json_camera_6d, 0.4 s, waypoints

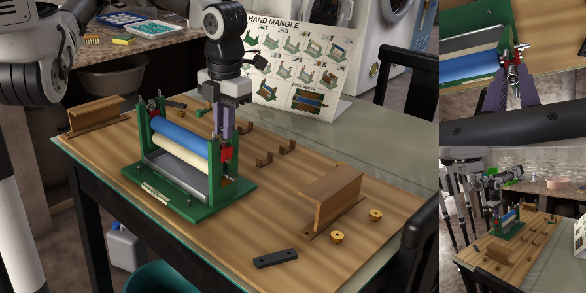R 8 -34 888, 0 87 48, 69 35 -63, 16. Base. Camera 609, 0 -87 -49
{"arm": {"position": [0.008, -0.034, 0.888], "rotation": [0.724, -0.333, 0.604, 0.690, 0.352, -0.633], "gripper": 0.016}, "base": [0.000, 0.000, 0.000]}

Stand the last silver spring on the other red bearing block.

{"arm": {"position": [0.010, -0.030, 0.893], "rotation": [0.724, -0.333, 0.605, 0.690, 0.352, -0.632], "gripper": 0.000}, "base": [0.000, 0.000, 0.000]}
